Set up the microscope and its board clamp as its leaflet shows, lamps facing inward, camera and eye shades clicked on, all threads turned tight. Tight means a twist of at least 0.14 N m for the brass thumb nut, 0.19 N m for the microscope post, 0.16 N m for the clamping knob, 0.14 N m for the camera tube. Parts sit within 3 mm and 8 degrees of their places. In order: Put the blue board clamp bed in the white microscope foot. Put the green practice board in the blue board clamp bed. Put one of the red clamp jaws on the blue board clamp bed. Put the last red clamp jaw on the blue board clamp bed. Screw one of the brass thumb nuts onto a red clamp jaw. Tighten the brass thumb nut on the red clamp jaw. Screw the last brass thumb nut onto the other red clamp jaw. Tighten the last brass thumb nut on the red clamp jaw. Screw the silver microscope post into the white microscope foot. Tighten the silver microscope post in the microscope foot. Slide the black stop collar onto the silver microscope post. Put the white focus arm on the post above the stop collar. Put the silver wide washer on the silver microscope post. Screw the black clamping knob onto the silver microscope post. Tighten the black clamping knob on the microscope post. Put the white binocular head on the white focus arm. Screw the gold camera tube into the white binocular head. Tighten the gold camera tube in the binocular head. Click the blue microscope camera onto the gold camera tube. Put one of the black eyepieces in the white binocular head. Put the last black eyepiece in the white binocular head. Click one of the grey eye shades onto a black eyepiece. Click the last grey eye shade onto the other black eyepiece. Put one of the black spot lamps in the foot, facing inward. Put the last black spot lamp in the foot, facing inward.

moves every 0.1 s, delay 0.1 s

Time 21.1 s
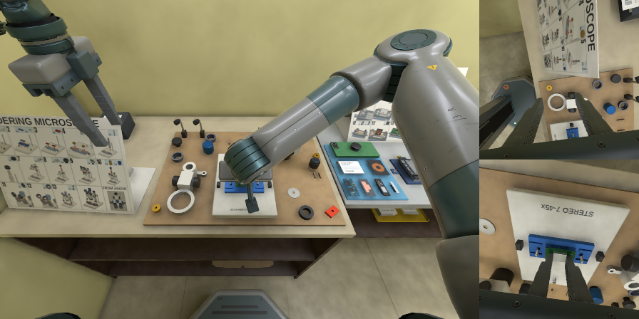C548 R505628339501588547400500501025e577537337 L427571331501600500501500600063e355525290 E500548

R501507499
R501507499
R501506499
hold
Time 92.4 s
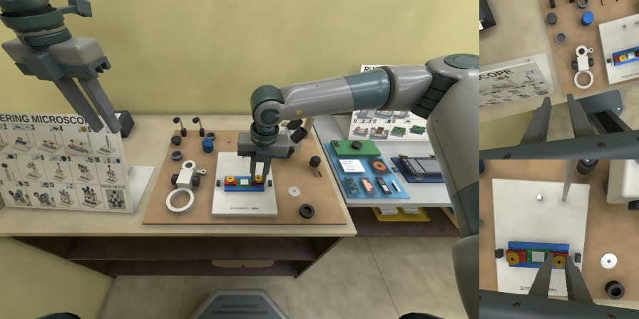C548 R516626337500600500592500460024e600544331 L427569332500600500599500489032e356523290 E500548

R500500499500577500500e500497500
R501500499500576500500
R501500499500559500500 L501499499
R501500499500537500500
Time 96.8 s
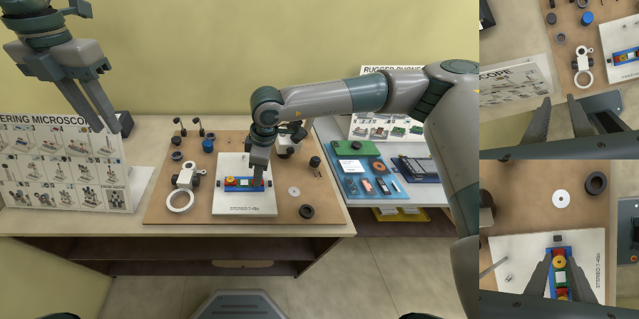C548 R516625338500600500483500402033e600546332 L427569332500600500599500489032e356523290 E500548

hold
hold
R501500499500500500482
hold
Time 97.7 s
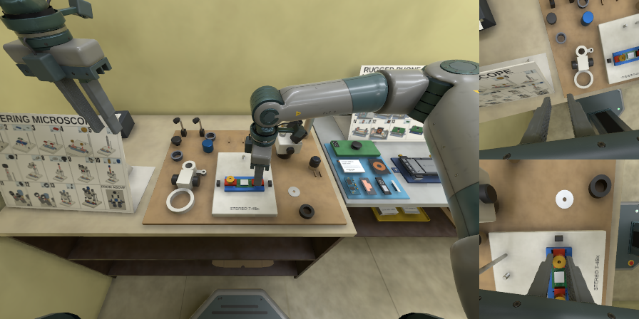C548 R516625338500600500482500402025e600546332 L427569332500600500599500489032e356523291 E500548

R501500499500565500500
R501500499500574500500e500499500
R501500499500577500500
R501500499500577500500
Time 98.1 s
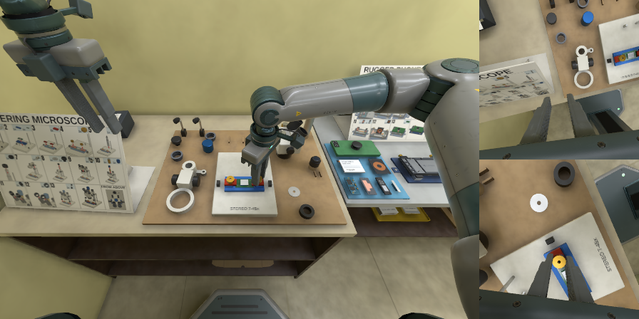C548 R516625338500600500425500433025e600545332 L427569332500600500599500489032e356523290 E500548

R501500499500578500500
R501500499500578500500
R501500499500578500500e500498500
R501500499500578500500
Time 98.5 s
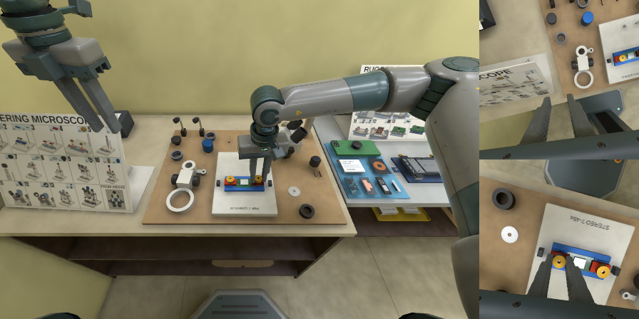C548 R516625338500600500401500511025e600545331 L427568332500600500599500489032e356523290 E500548

R500500499500578500500
R500500499500578500500
R500500499500578500500
R500500499500578500500
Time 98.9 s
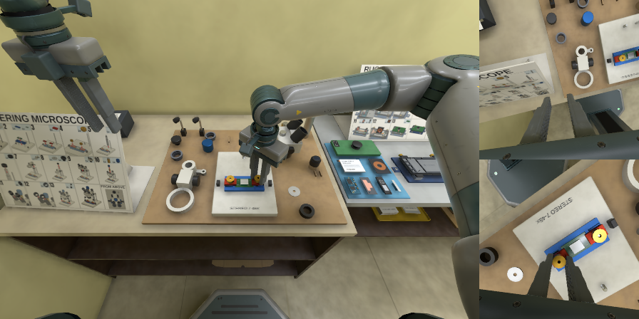C548 R516625338500600500450500587025e600544332 L427568332500600500599500489032e356522291 E500548

R500500499500578500500e498499501
R500500499500578500500
R500500499500578500500
R500500499500578500500
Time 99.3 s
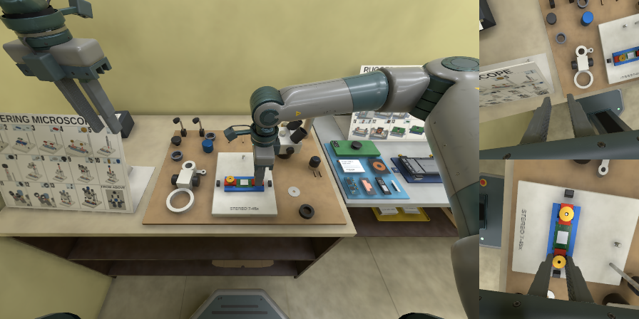C548 R516626338500600500521500598025e599545332 L427569332500600500599500489032e356523291 E500548

R500500499500578500500e499500500
R500500499500579500500
R500500499501579500500
R500500500501578500500e501499500
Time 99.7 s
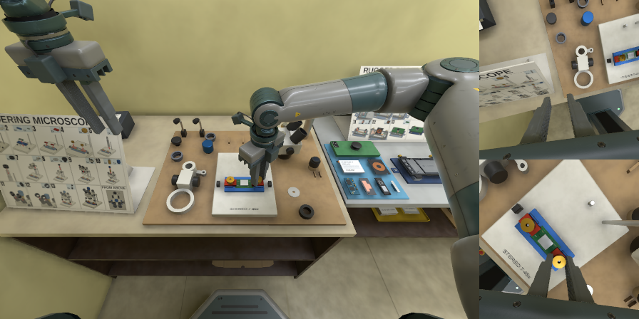C548 R516626338500600500592500540025e599545332 L427569332500600500599500489032e356523291 E500548

R500500500501578500500
R501500500500578500500
R501500500500578500500e500499500
R501500500500578500500
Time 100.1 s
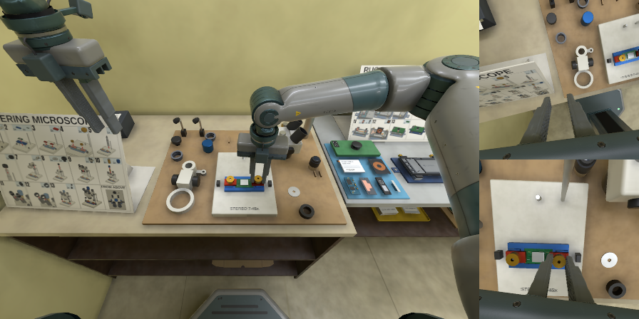C548 R516626338500600500595500468025e600545332 L427569332500600500599500489032e356523291 E500548

R501500500501578500500
R501500500501575500500
R501500499500555500500
R501500499500532500500
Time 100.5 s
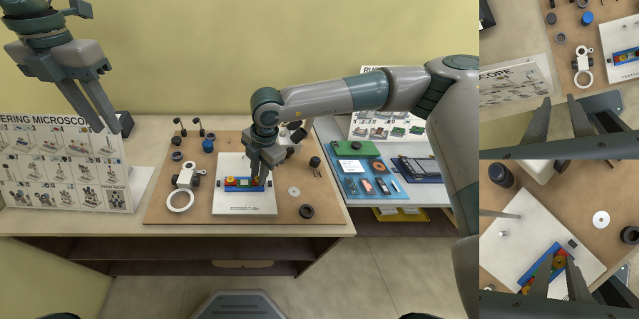C548 R516626338500600500534500406025e600544332 L427569332500600500599500489032e356523291 E500548

hold
hold
hold
hold
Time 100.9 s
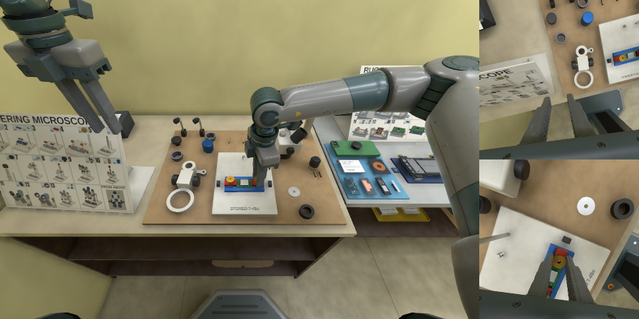C548 R516626338500600500523500403025e600545332 L427569332500600500599500489032e356523291 E500548

R501500499500500500510
R501500499500496500507
R501500499500477500500e499498500
R501499500500454500500
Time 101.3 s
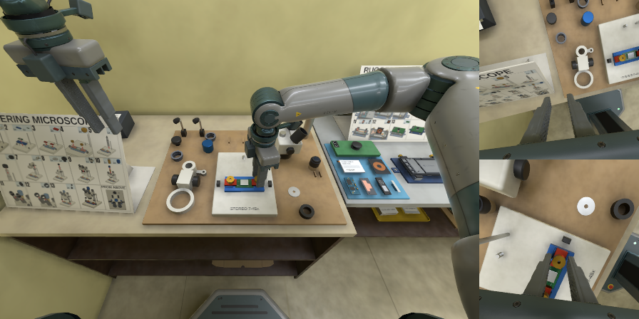C548 R516626337500600500534500406032e600545331 L427569332500600500599500489032e356523290 E500548

R500498499500435500500
R500498499500426500500
R500499499500423500500e499501501
R501499499500423500500
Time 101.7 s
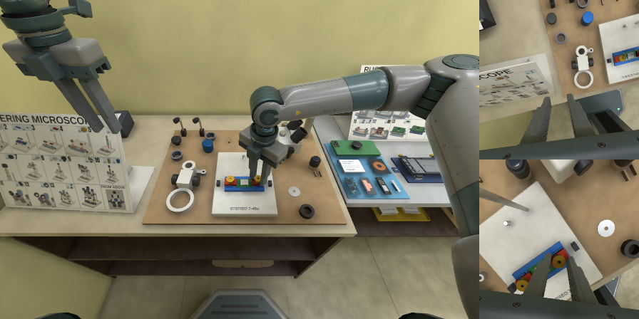C548 R516625337500600500585499447032e599544332 L427569332500600500599500489032e356523290 E500548

R501499499500422500500
R501500499500422501500
R501500499500422501500e502500499
R501499500500422501500
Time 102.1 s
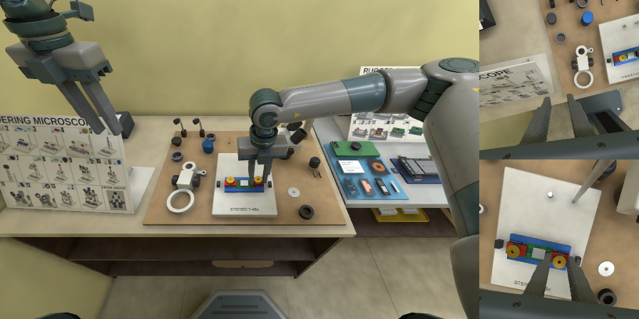C548 R516627337500600500596500528032e600546332 L427570332500600500599500489032e356523290 E500548

R501499499500422500500
R501498499500422500500
R501499499500422500500
R501500499500422500500e501501500
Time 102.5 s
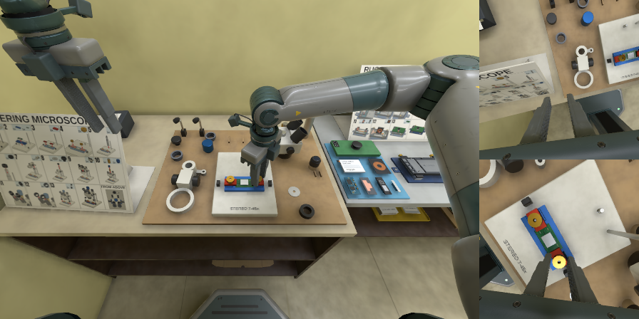C548 R516625337500600500543500590032e600545332 L427569332500600500599500489032e356523290 E500548

R501500499500422500500
R501499499500422500500
R500499499500422500500
R500499499500422500500e501500500
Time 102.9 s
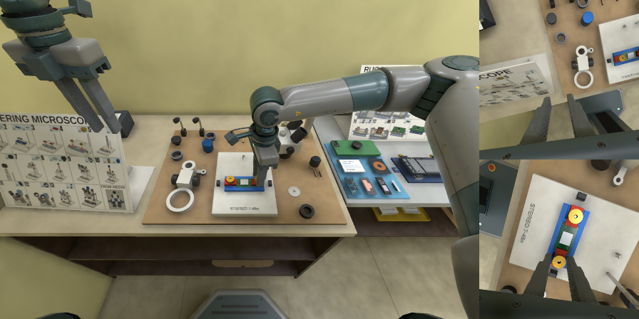C548 R516625338500600500462500592032e600545332 L427569332500600500599500489032e356523290 E500548

R501500499500422500500
R501499499500422500500
R501499499500422500500
R501499499500422500500e501501500
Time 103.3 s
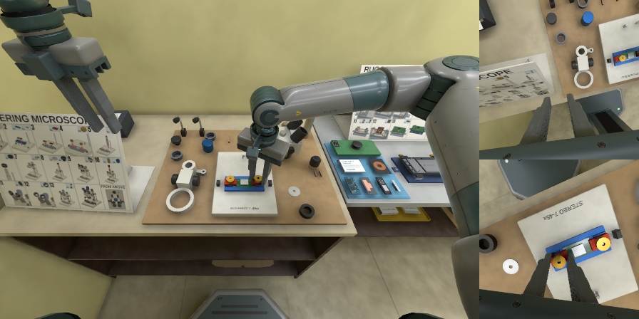C548 R516625337500600500403500523032e600545332 L427568332500600500599500489032e356522290 E500548

R501500499500422500500
R501499499500422500500
R501500499500422500500
R501499499500422500500e500500500
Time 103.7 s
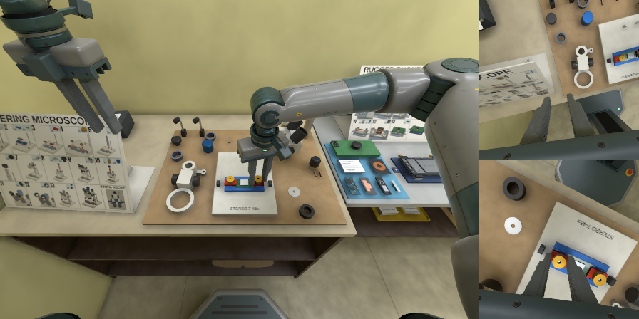C548 R516626337500600500412500452032e600546331 L427569332500600500599500489032e356523290 E500548

R501499499500422500500
R500499499500426500500
R500499499500445500500
hold
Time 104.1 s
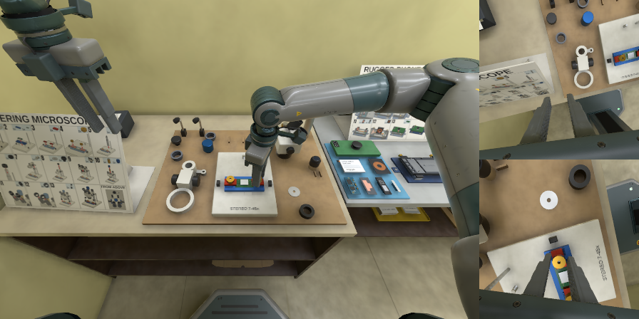C548 R516625337500600500472500404032e600546332 L427569332500600500599500489032e356523290 E500548

hold
R501499500501496500500
hold
hold
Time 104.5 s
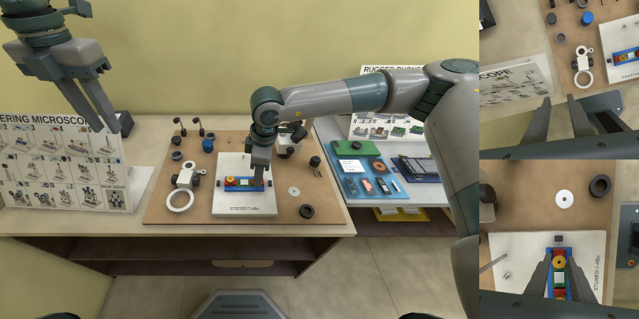C548 R516625338500600500484500401032e600546332 L427569332500600500599500489032e356523290 E500548

R501499499500500500483
hold
hold
hold
R501499499500504500500
